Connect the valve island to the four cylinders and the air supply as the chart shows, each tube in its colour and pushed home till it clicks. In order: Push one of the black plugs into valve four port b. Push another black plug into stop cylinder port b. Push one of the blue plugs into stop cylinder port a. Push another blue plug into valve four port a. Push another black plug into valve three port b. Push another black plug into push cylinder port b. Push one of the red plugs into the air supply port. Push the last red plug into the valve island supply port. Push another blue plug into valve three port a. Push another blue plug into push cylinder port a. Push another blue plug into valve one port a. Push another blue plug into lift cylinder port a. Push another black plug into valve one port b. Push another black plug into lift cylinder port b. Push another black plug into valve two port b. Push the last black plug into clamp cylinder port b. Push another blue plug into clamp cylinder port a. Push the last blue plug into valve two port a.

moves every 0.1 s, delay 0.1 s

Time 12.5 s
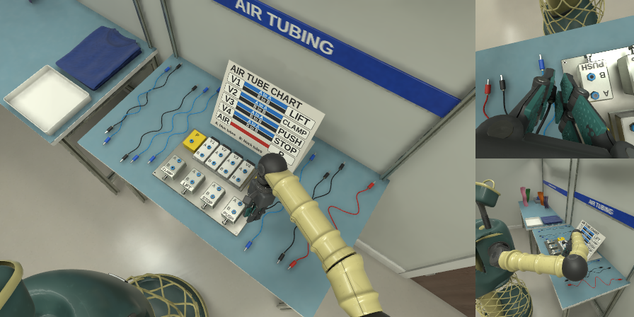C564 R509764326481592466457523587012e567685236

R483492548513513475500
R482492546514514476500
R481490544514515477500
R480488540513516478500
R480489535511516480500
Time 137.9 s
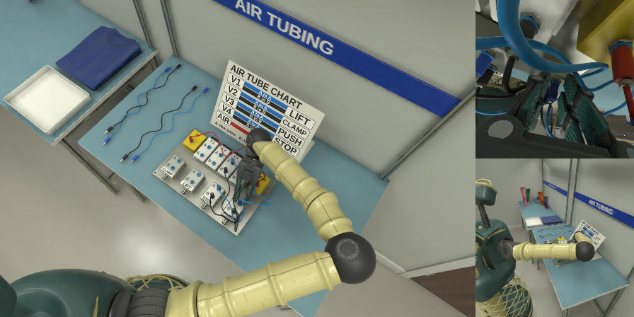C564 R501778343475575438593500463023e563693277

R500493502
R501485503
R501467504e500495494
R500451505500500501500
R497442504501500502500
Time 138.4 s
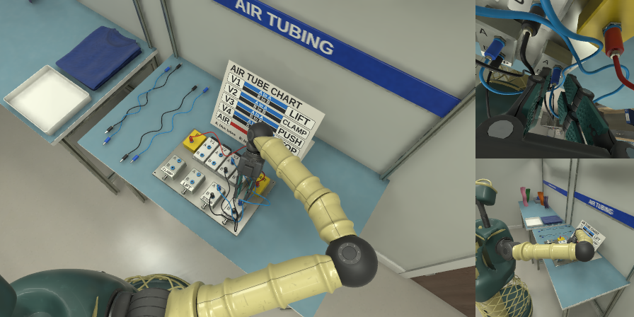C564 R502765345474575439593501463023e563690274

R492439502502498503500
R485440501504494506500
R478443502506490509500
R472454510508484512500
R469464518510478514500
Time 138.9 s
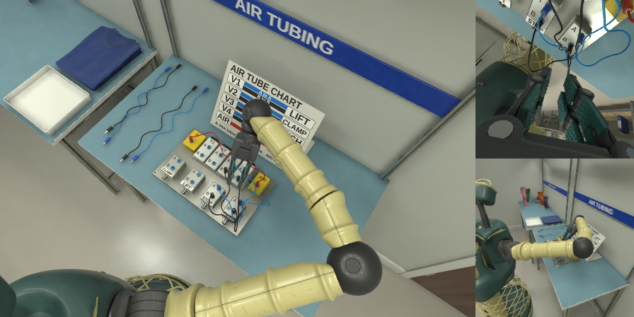C564 R493735348473578443596517478023e560680272

R467475525510474516500
R467483527509473516500
R467489528509473516500
R465492529509473516500
R463495529508473516500
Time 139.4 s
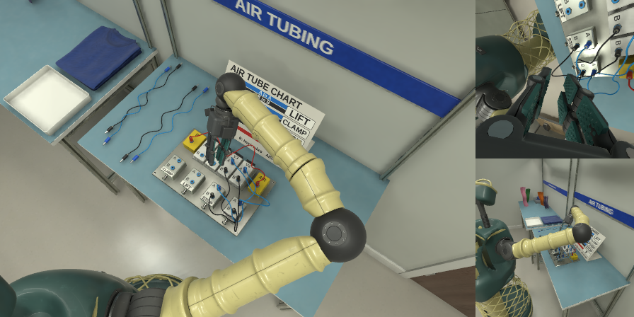C564 R476725362478581446585543530023e549670290

R461497528508472516500
R459500526508473515500
R457502523508473515500
R455503520509473516500
R452505518510474517500e481507532
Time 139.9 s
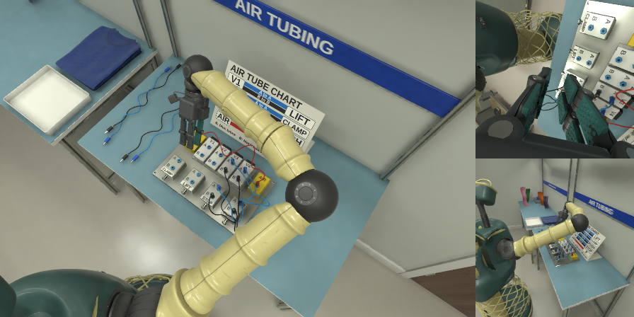C564 R455725376483584448544554572023e536667311

R452507515510475517500
R452509513510475519500
R452511512509476521500
R453514511508477522500
R455517510506478523500
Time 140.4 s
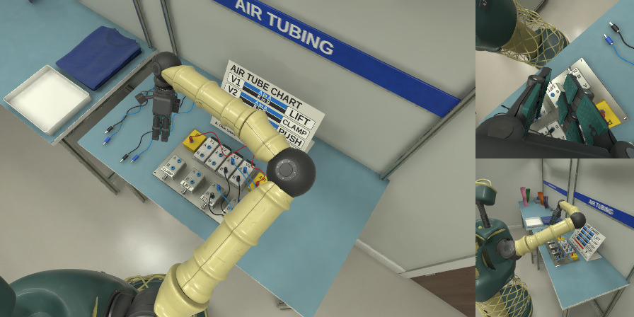C564 R429730384476585453488545588023e528674326

R457520510504478524500
R460524511502479525500
R461529511501480525500
R464535512499482525500
R468541513497484525515
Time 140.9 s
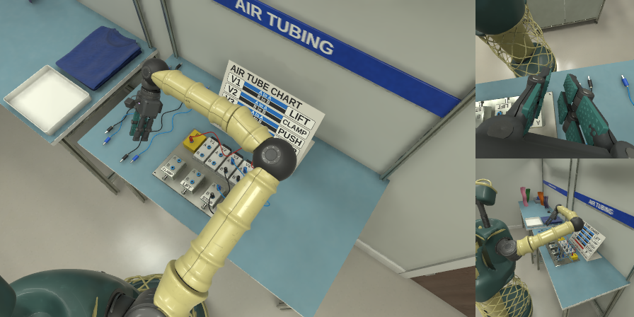C564 R409743390460573444439525575023e520692342

R472548514496487524500
R476552513496489522500
R481553510497492518500
R485551506498496513500
R490542502499498509500
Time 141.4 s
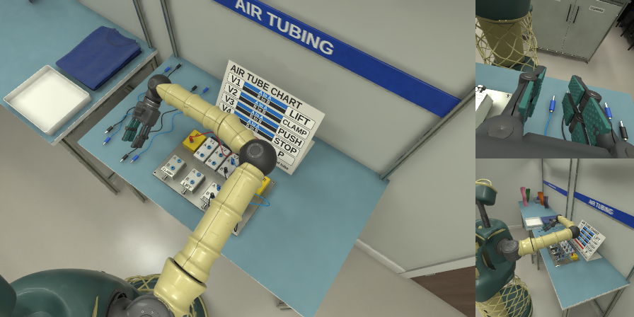C564 R397769397449552432421504561038e512719354

R494530499500500505500
R496517498
R498508498500500500500
R499503499
hold
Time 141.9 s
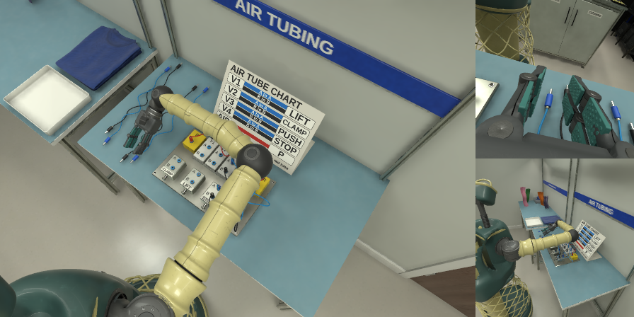C564 R395778396447550431421500561038e511725355

hold
hold
R497504499500500500492
R496510497500501500490
R495517496
R495519496500501500497
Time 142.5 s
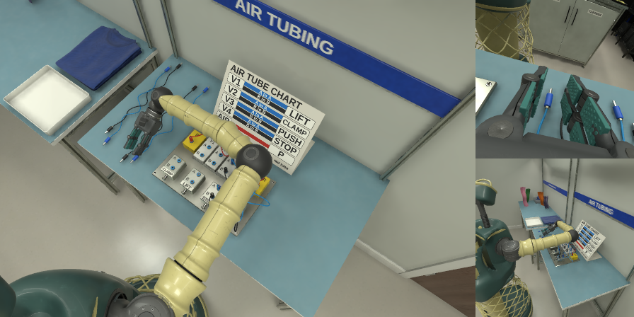C564 R394781395447550432421500562028e511727355

R496518497
R499514499e498503502
R500510500
R500507500
R500503500
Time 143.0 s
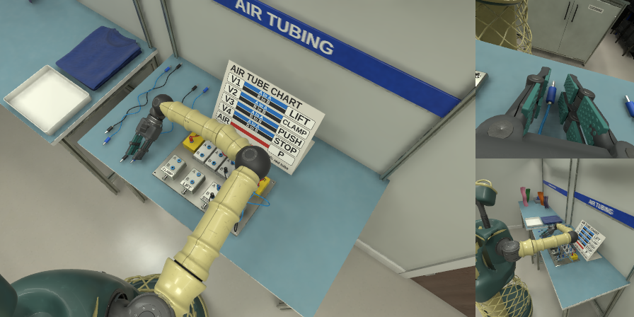C564 R393789395446550432422500562024e510730356

R500501500500500500503
R500501500500500500490
R500501500500500500474
hold
hold
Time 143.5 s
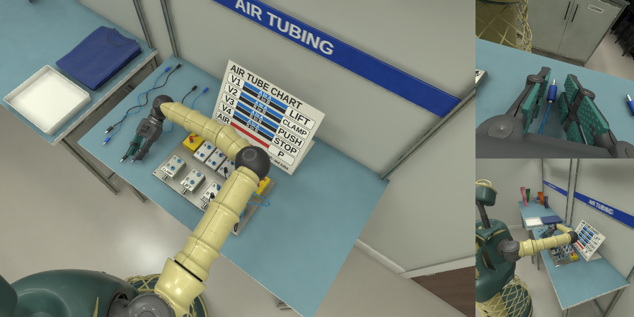C564 R393789395446549432422500562016e510730356

hold
hold
R499494499
R501484500501500499500
R506465502504500497500
R513449504507499494500
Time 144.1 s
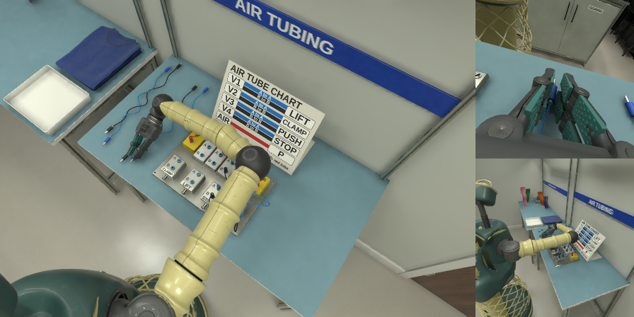C564 R394785395447551432422500562012e512726355

R520442505510499491500
R525442507512499489500
R530444508514499487500
R535447509515499485500
R541451509517498483500
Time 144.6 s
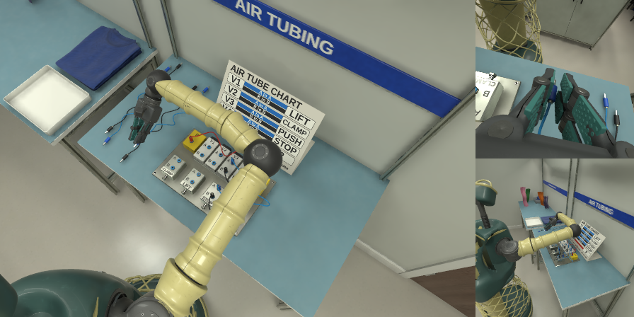C564 R407755398459573446421502562012e518700346

R546456509518497482500e511452475
R552463509520497481500
R557470507520497480500
R560477505521497480500
R562484503522496480500
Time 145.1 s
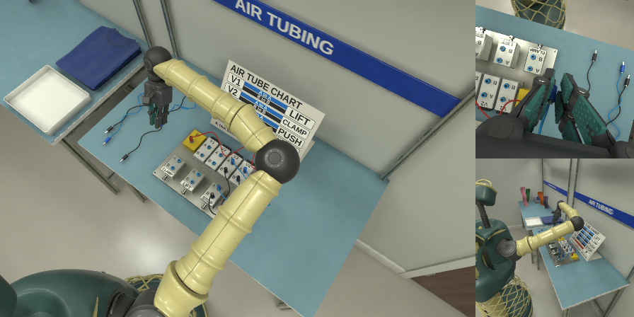C564 R435735402490596475420507560012e527680330

R562493497523496481500
R558503491523497482500
R545522487525498484500
R530540485526499486500e532520469
R514551486522499490500e524526482
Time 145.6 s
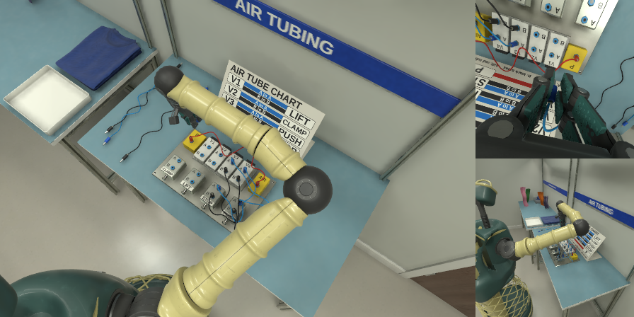C564 R463738398522596519420506560012e545682310

R504553489517499493500
R499544493511499496500
R498533496506500498500
R499519498
R499509499
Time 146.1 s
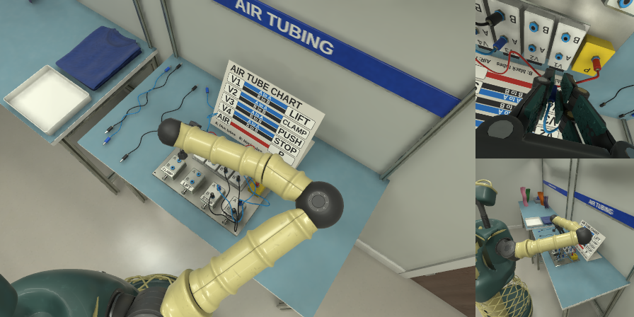C564 R465760394531586540420501560012e548690309

R500503500
hold
hold
R498500500
R498501500
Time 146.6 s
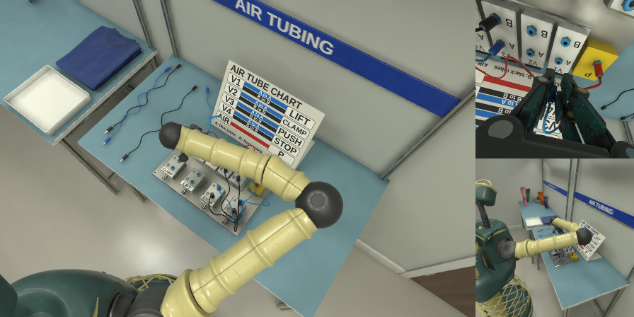C564 R466762394530586540420500560012e548690309

R499506499
R500513499
R500518499
R499519499
R499515499
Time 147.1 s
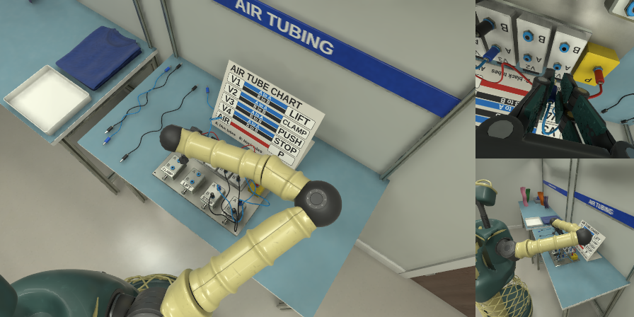C564 R465767394531586540420500560012e548691310

R499511500
R499508500
R500507500e500505502
R500506499e501506501
R500505499
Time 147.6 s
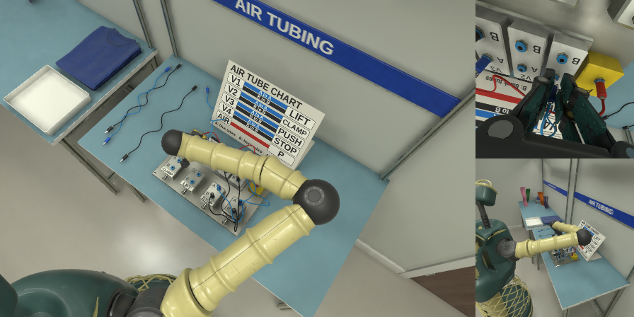C564 R465773394530586540420500560012e548693312

R499503500
hold
hold
R499504500
R499508500
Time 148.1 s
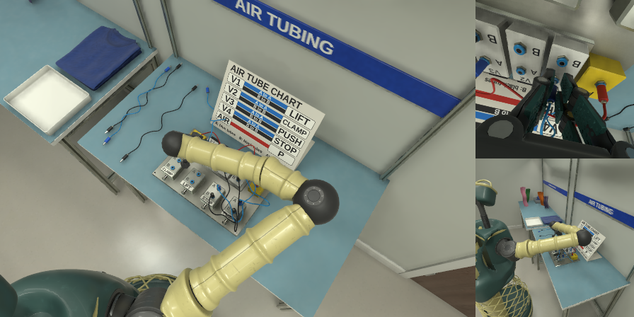C564 R465774394531586540420500560012e548694312

R499510500
R499510500
R500511500
R500511500
hold
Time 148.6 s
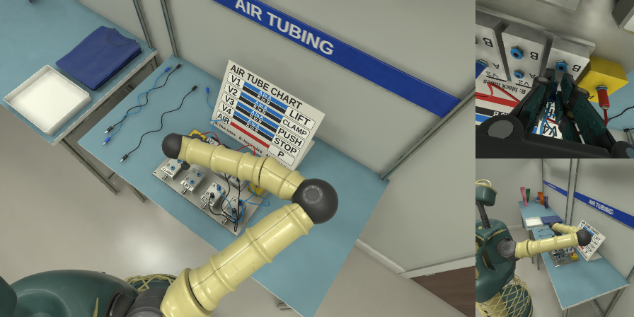C564 R465777394532586541420501560012e547695313

hold
R499511499
R499512499
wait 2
R499504499
R499497500
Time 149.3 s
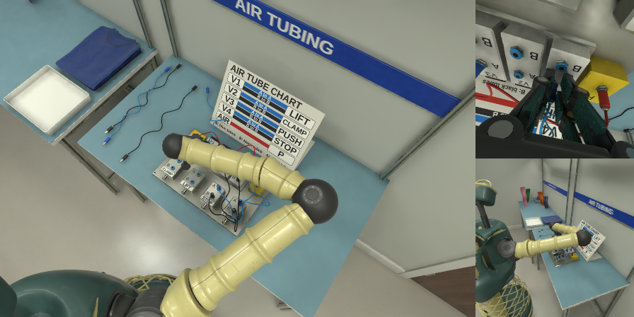C564 R465777394531586541420500560012e548695313

R499495500
hold
hold
R499501499
R499505499
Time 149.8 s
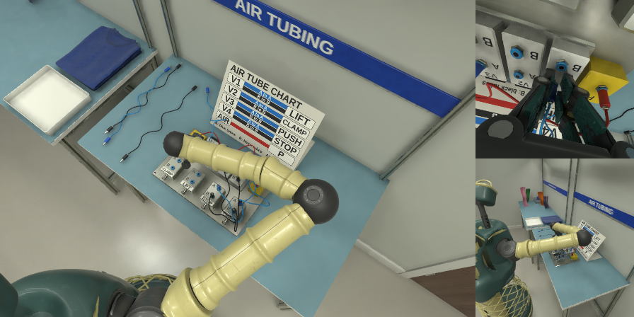C564 R465777394530587540420500560012e548695313

R499506500
R499506500
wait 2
R500503500
R499500500499500501514
R499499500499500501510
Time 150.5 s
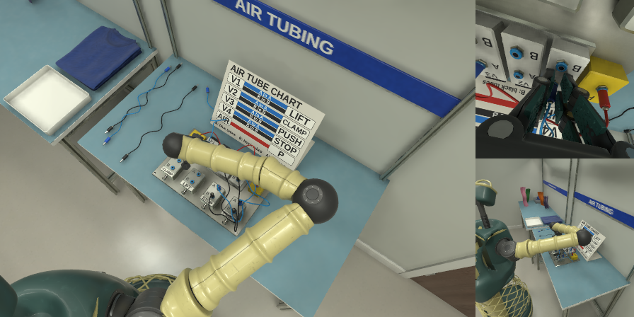C564 R465777394531586540420500560013e547695313

hold
hold
R500499499
R499494498e500500499
R498485497e501498497
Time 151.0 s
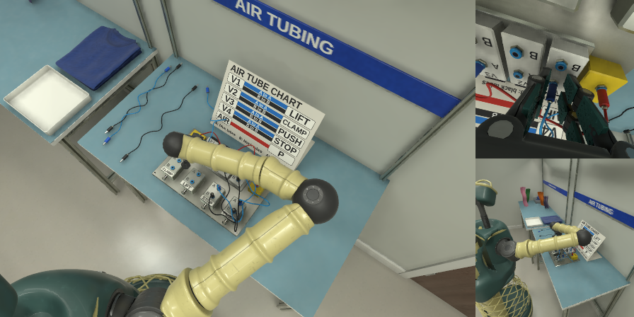C564 R465777394530587540420500560023e548694313

R497467496499501501500e502490492
R498450497497502502500e501483489
R499439500495503503500e500480489
R501437504493505505500
R502439512492509508500
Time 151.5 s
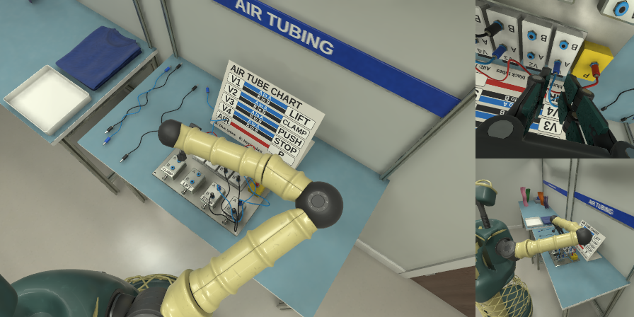C564 R465753393528590535422500563023e548686307

R502442520491514510500
R499453530491519513500
R496466537492524515500
R491480542494528515500
R487491544496530515500e478499528
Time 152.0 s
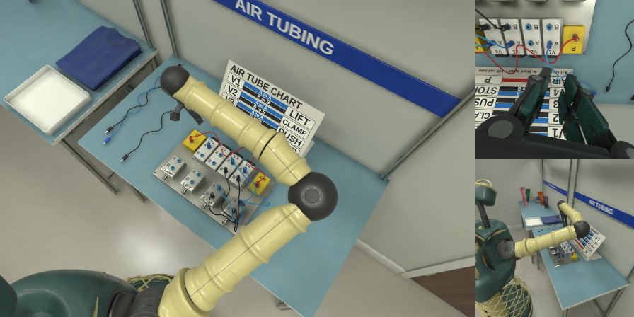C564 R465729405515598515443496582023e541678312

R482498544499530515500
R479502543502529515500
R477505542504530514500
R475508542506530513500
R475512542507530513500
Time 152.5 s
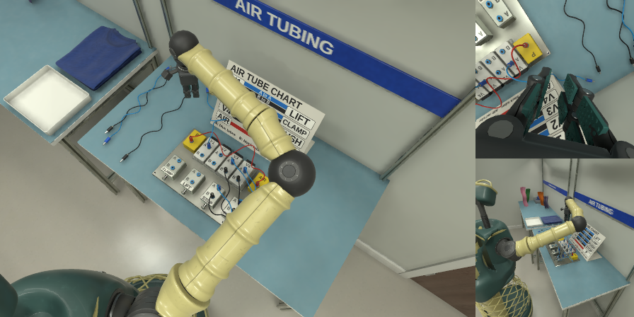C564 R456728429494599510498489599023e530678326

R478514540508530512500
R482518539509530512500
R485521538509530511500
R492526536509530511500
R500530534509530511500
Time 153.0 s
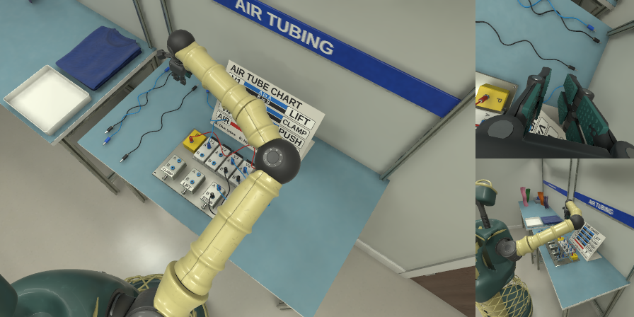C564 R445737453484593532560483579023e521682336

R509535530509529511500
R517540528509528511515e506517503
R523545525508527511500
R527547522508525511500
R527547518508521510500
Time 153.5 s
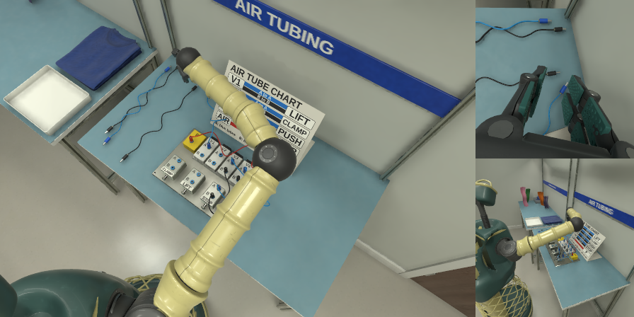C564 R453758469488585552593491535038e523690339

R524545514506516508500
R518537511504511505500
R510528508503506503500
R504517504502503501500
R501508501
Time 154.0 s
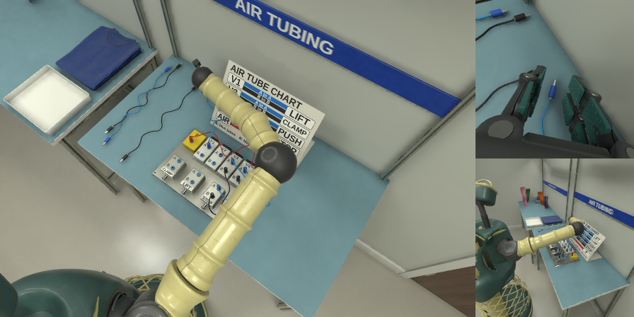C564 R462778476492579561599501512038e524698341

hold
hold
hold
hold
R500505501500500500492
R501511503500501500490
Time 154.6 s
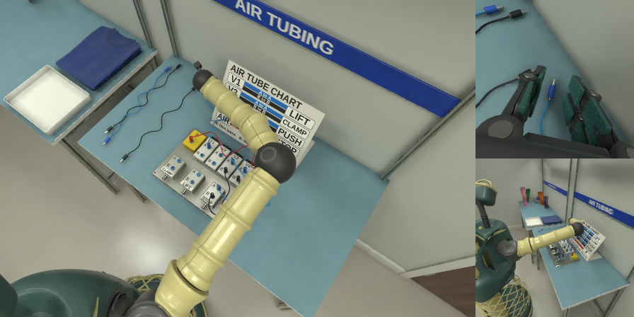C564 R463779476492579561599500512038e524698341

R501517505500502500500
R501519505500502500497
R500518503
R500514501500501500500
R500510499
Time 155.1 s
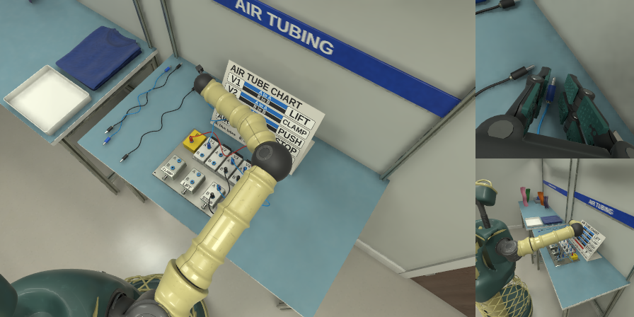C564 R463788479494579561600501509024e521702344

R499507499
R499504500
R499502500500500500503
R500502500500500500497
R500502500500500500490
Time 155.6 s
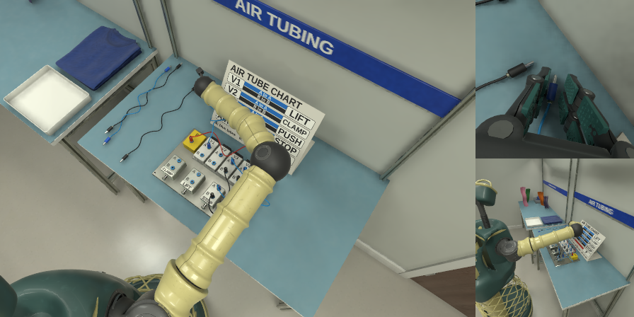C564 R463790478494579561600500509027e521703345

R500502500500500500490
R499502500500500500484
hold
hold
hold
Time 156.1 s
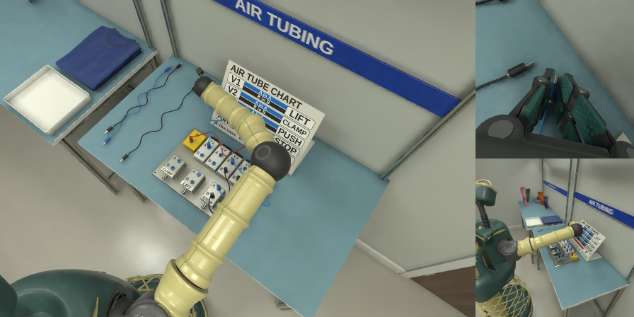C564 R463790478494579561600500509012e521703345

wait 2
R499495500
R498486499499500499500
R495467494496502497500
R490452488492503495500
R486443482488505493500
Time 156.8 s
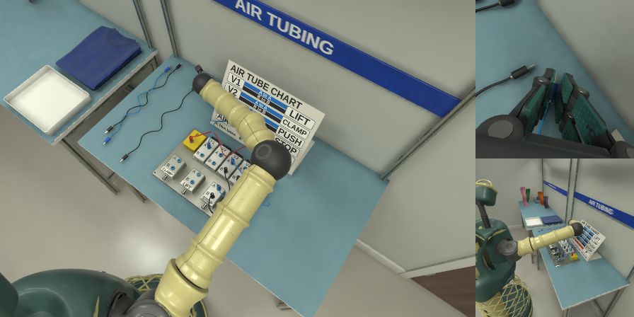C564 R463784478496580559600499508012e521699344

R484443477486507492500e479464502
R483446471484508492500
R483449466482508493500
R484453460481508495500
R485457454482509498500
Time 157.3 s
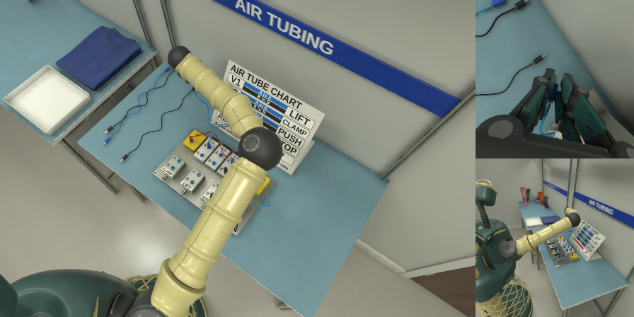C564 R454753462514593534599487497012e510677343

R489464449483510501500
R492470444483509504500
R494476441484508506500
R497480439484509507500
R500484437484509509500
